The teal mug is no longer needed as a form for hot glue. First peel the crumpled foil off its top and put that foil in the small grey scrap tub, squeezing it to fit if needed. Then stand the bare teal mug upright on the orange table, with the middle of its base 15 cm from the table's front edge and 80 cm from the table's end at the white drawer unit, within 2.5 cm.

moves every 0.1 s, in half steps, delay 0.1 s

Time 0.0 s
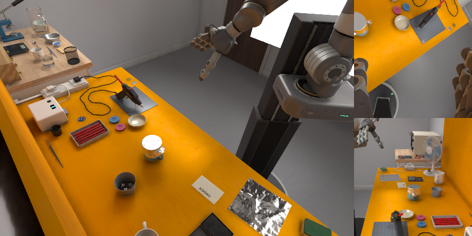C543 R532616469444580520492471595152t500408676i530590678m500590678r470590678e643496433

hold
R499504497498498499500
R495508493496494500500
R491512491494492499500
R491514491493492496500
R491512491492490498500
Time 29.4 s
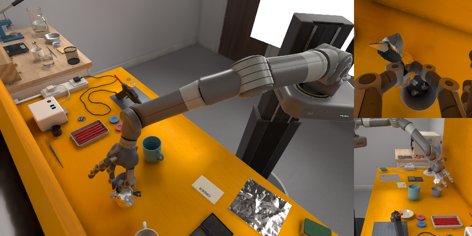C543 R454691360473587459416500555000t500484677i530601674m500506679r470607671e558581382

R486504574500522500500i500497501r500498501
R488502562500518500500r500498501
R492500537500510500500i500496501
R499502515503504499500i500497501r500498501
R501502503r500498501
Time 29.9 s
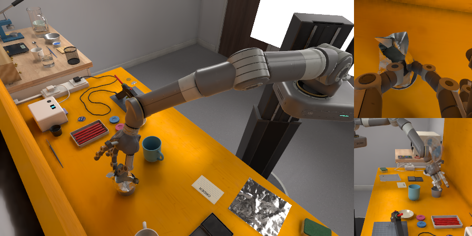C543 R451691377467587464426500567000t500484677i530596676m500506679r470602673e556578387

hold
Rr500498501
hold
R502508501
R505524503r500498500
R508534506
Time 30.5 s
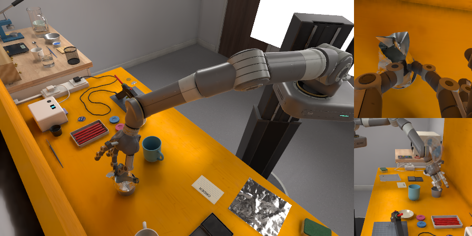C543 R451692377468588465426500567000t500484677i530595676m500506679r470600674e556579387

R508536506r500498501e495522502
R505528503r500496502e499520497
hold
R500500500r500497501
hold
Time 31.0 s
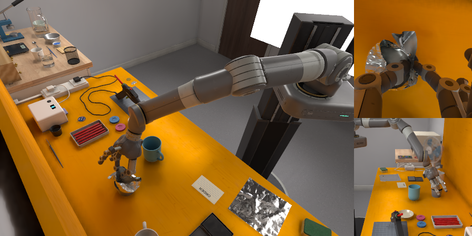C543 R452700378468588465426500567000t500484677i530595676m500506679r470596676e555584387

hold
hold
R503502499t500504498i500503499m500493496r500503499
R504502497t500485501i500513493m500517501r500515492
R503502499503500499500t500468501i500521488m500542501r500524486
R500502500t500461501i500526483m500551500r500522486
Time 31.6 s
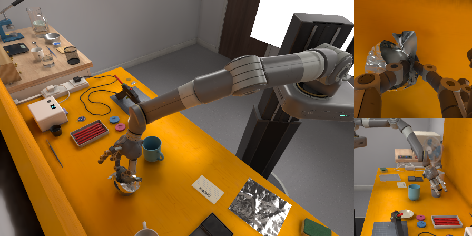C543 R453700378468588465426500567008t500479677i530602673m500511679r470602673e555584387

R497502501503500499500t500466499m500540498r500516489
R499502502504500497500t500478498r500509492
R499502502504500497500
R498500499503500499500r500503497
R500502500503500499500i500501499r500503497
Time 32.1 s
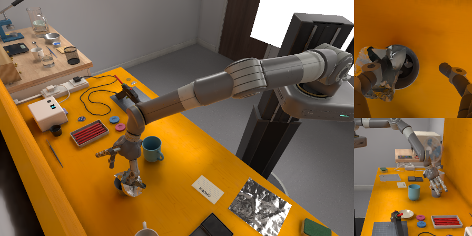C543 R452701378469589468426499567094t500441676i530624658m500558678r470621661e555585386

R501504498503500499500r500503497
R502506496503500499500r500503497
R499506497504500500500r500503497
R498506499r500503497
R500508500503500499500i500502498
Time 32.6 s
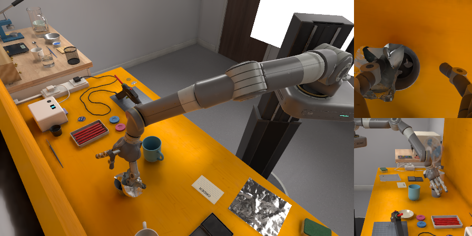C543 R452702377470591470426497567095t500440676i530623658m500558678r470619662e556587385

R502510501r500503497
R500508500503500499500r500503497
R497508501503502499500r500503497
R495508502503500499500
R494508503504500500500r500505496
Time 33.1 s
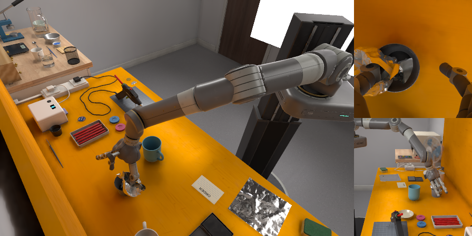C543 R452705378471592472426497568095t500440676i530623659m500558678r470616665e556589385

R495510504505500498500t500499499r500506495
R496508503
R494508503503500499500r500505496
R494508503r500505496
R495508504503502499500
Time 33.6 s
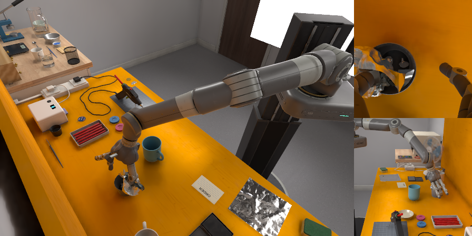C543 R450707379472593475426496567096t500439675i530623659m500558678r470619662e555594386

R494506503r500504496
R494508503503500499500t500500501r500503497
R493508505504500500500
R493508505504500500500
R494508503503500499500
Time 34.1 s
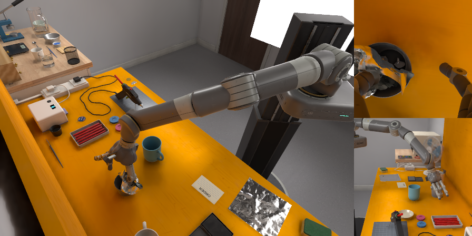C543 R448709380473594478427494568097t500438676i530623659m500558678r470624657e554598387

R495510504503500499500t500501500
R495508504503500499500
R495506502503500499500
R495508502503500499500t500501500
R494510503503500499500t500501500
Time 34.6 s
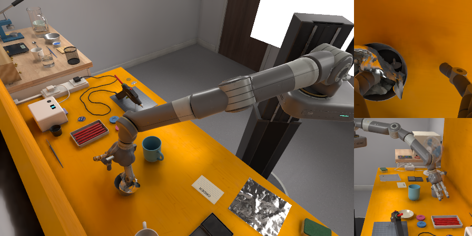C543 R447711381474595480426494567096t500439676i530623659m500558678r470625657e554602389

Rt500502500
hold
hold
hold
R505484503
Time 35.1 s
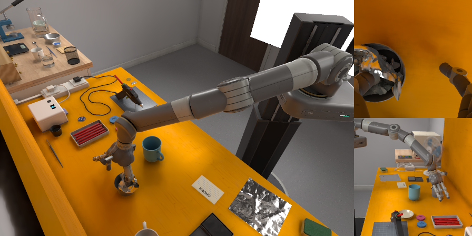C543 R446712381475595481426494567096t500439676i530623659m500558678r470625657e553604391

R512460506
R518446505
R521444504502500501500t500499500
R520436501501500503500
R522432493499500506500e527430462
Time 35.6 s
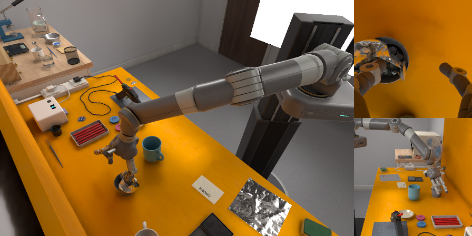C543 R450700383473595481426493567095t500440676i530623659m500558678r470625657e555591385

R533436472499500511500
R541450451499498511500
R539474446
R528496456
R514504473500500500500
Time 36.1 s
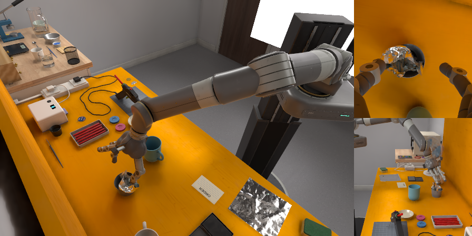C543 R459687373466592480427488567096t500439676i530623659m500558678r470625657e565573373

hold
hold
hold
R500502500497500496500t500496500m500504500
R500504500497500494500t500487500m500513500
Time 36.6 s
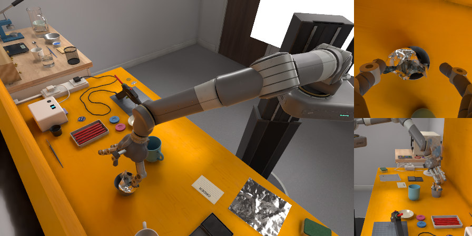C543 R460688371467592480427488567096t500439676i530623659m500558678r470625657e567573371

R501504503495500493500t500484500m500515500
R502504501495500493500
R499504502495500493500
R499506502495500493500
R500506500493500492500t500499500
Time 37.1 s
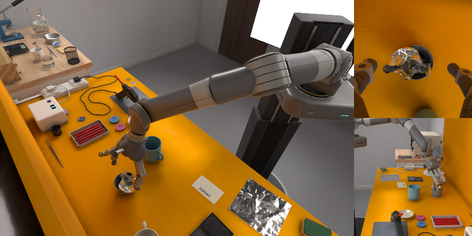C543 R460689371473593475426496567125t500424676i530623659m500573678r470625657e564575374

R502504501495500493500
R500502500495500493500
R500504500495500493500
R499504502495500493500
R499504502495500493500
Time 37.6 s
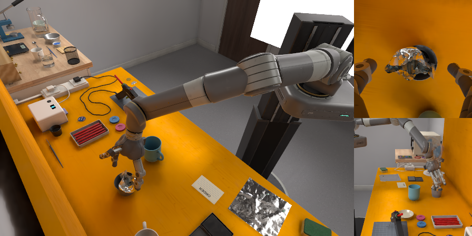C543 R461690371480593471426505567127t500424676i530623659m500573678r470625657e561577379

R500504500495500493500
R502506501495500493500
R500504500493500492500
R499504502495500493500
R499506502495500493500
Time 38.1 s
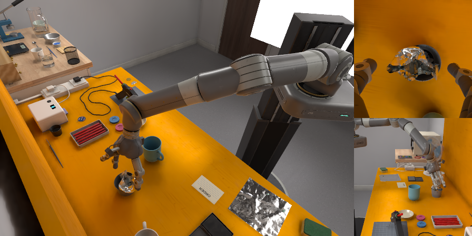C543 R461691371487593466427514567127t500423676i530623659m500573678r470625657e557581384

R500510500494500495500
R500518500496500495500
R502526501
R502530501
R500530500
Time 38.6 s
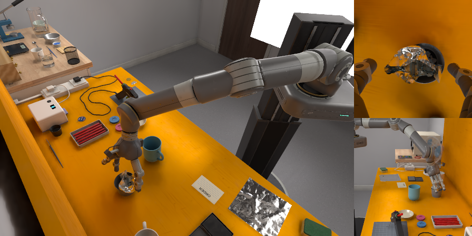C543 R461697371491592463428520566127t500423676i530623659m500573678r470625657e554586388

R500530500
R500528500
R500516500
hold
hold
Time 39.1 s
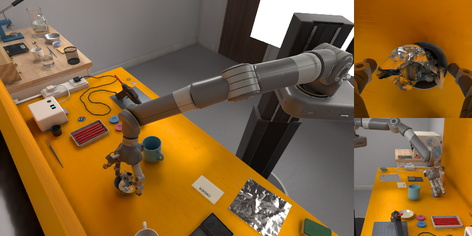C543 R461703371491592463428520566127t500423676i530623659m500573678r470625657e553591389

hold
R499500502498500499500t500505500i500502498m500496500
R496498503497500496500t500513500m500488500
R495498504497500496500
R495500504m500488500
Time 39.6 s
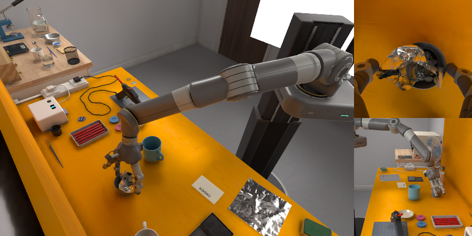C543 R460703371492592461428521566113t500430676i530622659m500567678r470625657e553592390

R497500505498500499500t500505500m500488500
R497500505t500504500m500488500
R495500504498500499500t500506500m500488500
R495500504497500496500t500508500m500488500
R495500504t500510500m500488500
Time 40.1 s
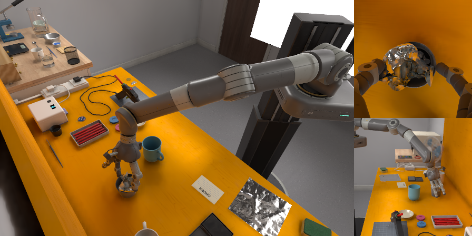C543 R459703372493591460429524566089t500438676i530622659m500550678r470625657e551594393

R495498506498500499500t500510500m500488500
R495498504496500498500t500509500m500488500
R495500504t500510500m500495500
R495502504499500497500t500511500m500495500
R495500504497500496500t500512500m500496500
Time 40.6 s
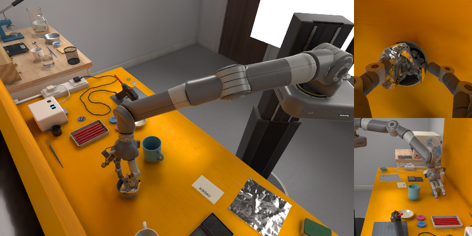C543 R458703374495591458429526565061t500451676i530622659m500536678r470625657e550597397

R495498506t500512500
R495500506498500499500t500502499m500496499r500500501
R496500503498500499500t500504499i500500499m500491498r500496503
R495502504498500499500t500501500i500503497m500499500r500499500
R495500504498500499500t500505500i500502498m500496500r500499501
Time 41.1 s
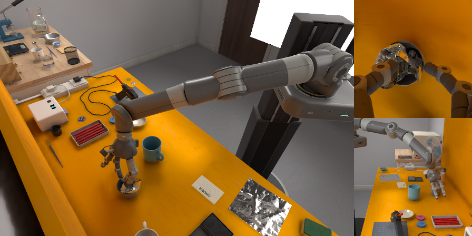C543 R456703375497590456430529565044t500461675i530620661m500528677r470622659e549600401

R495500504t500502500i500505495m500505501r500504496
R496502503t500503500i500503497r500503497
R495504504t500502500r500504496
R495504504501500503500i500503497m500502500r500503497
R496504503504500505500i500503497r500503497
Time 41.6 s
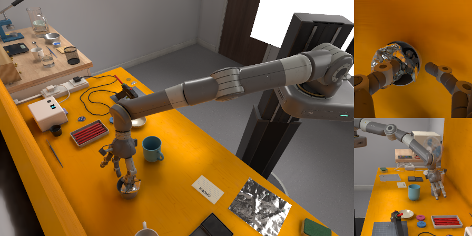C543 R455704376497590456430529565044t500465676i530619662m500532678r470619662e548603405

R497506501506500505500i500506495r500503497
R496508503506500505500r500503497
R498512504505500507500r500503497
R497514501507500508500r500503497
R497514501507500508500
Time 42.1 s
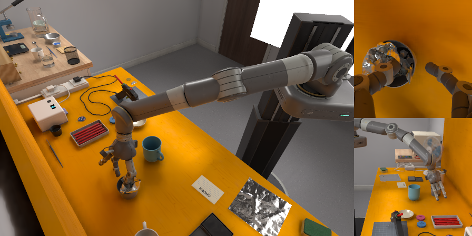C543 R454706377492592461428522566044t500465676i530624658m500532678r470617664e549602401

R495514502507500508500r500505496
R496514503506500505500
R498514499506500505500
R498514499505500507500r500505496
R500514500505500507500r500505496e508504477
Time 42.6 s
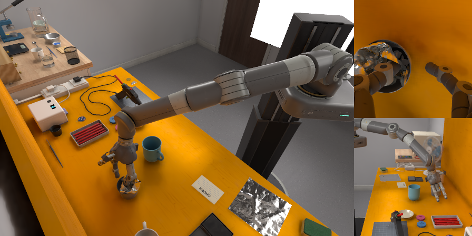C543 R453710377486593466427513567044t500465676i530624657m500532678r470621661e550601397

R500508500e505504487
Re503502495
hold
hold
hold
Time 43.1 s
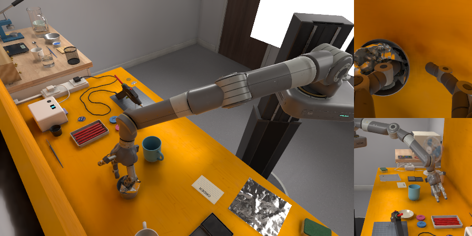C543 R453712378484593468427510567044t500465676i530624657m500532678r470625657e551602394

R504484502t500495500m500505500
R505468503t500487500m500513500
R507460504t500479500m500521500
R508460506t500474500m500526500
R504460502503500499500t500476500m500523500
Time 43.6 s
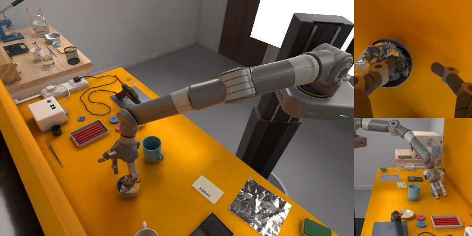C543 R454705378484593468427510567071t500452676i530624657m500547678r470625657e552596392

R503462495506500501500
R501466485508500502500
R499470481509500500500
R499484488
R499494497502500501500
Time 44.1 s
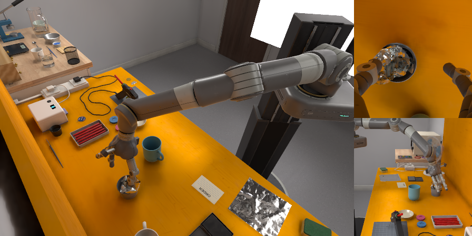C543 R454696375483595473427506568109t500433676i530624657m500565678r470625657e555588386

hold
hold
hold
hold
R519498515
R536496526
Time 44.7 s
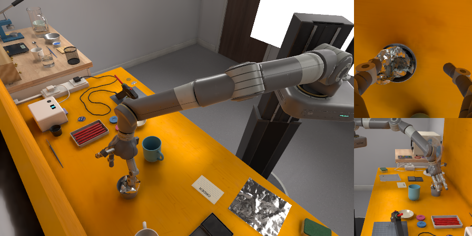C543 R454696375483595474427505568110t500432676i530624657m500565678r470625657e555588386

R534502525
R519512519
R499526506
R483532498
R479536493
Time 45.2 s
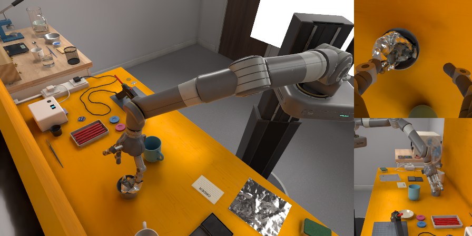C543 R460698380482595473427505568110t500432676i530624657m500565678r470625657e556583384

R478536495
R479538496
R479538498
R479536496
R483530498
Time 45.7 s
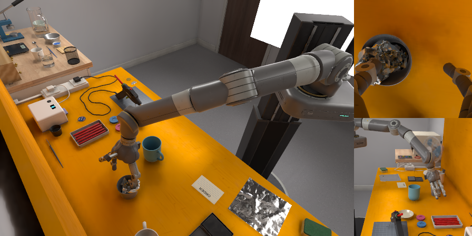C543 R454708379483595474427506568110t500432676i530624657m500565678r470625657e553597391

R490518497
hold
hold
hold
R498502499503500504500
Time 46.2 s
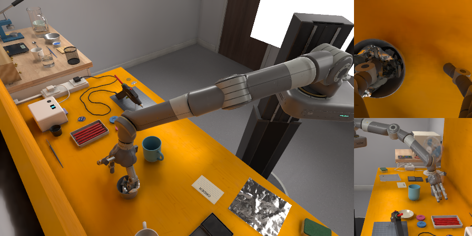C543 R451713379483595474427505568110t500432676i530624657m500565678r470625657e552603394

R496502500504500505500
R496502500504500505500
R496504503504500505500
hold
R500500500
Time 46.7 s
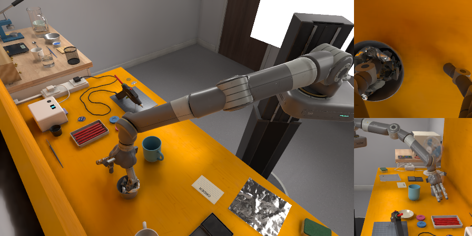C543 R450714379479595477426501568110t500432676i530624657m500565678r470625657e553603392

hold
hold
R504474502
R507448504
R512428504e512440468
R513422509e517432471
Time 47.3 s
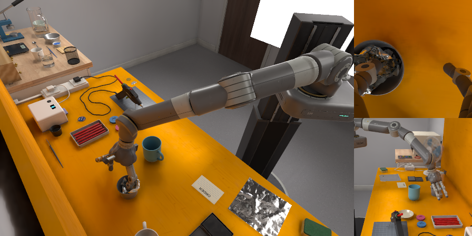C543 R451708379479595477426500568110t500432676i530624657m500565678r470625657e553597389

R519416516500506504500e521412468
R529420526497514510500e531398466
R541432535494522512500e538400470
R541440537492526516500e542402477
R543456543493526519500e540414485
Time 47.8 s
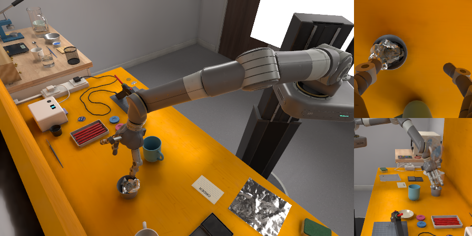C543 R457686385470592477434497575110t500432676i530624657m500565678r470625657e561572380

R543472543493528519500e531424500
R544482541492528516500e526436507
R546488542492528516500e527460491
R545498544493528519500e533496458
R543504543493528519500e537530433
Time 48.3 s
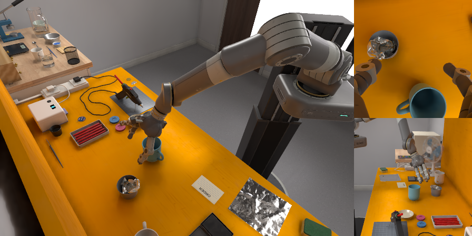C543 R469678397448583481457494590110t500432676i530624657m500566678r470625657e570553379

R541504542493530519500e542558418
R548504550490536524500e551578411
R556502556489540530500
R550500551491536527500
R536502539492526520500
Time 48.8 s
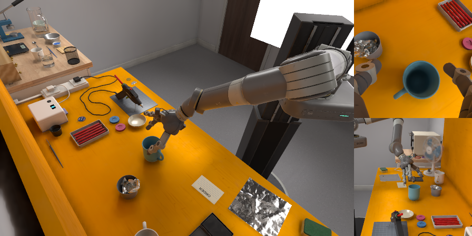C543 R483679411428569494489497599110t500432676i530624657m500566678r470625657e582567358

R518504521496514512500
hold
hold
R500502500
R498500499
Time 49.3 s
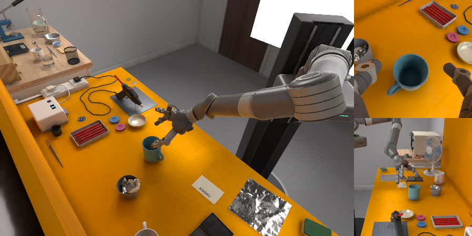C543 R488679416421562501502500600110t500432676i530625657m500566678r470625657e586574353

R495498488502496496500
R489498474503488490500
R480500460506480485500
R474500450508476480500
R474498446508474477500
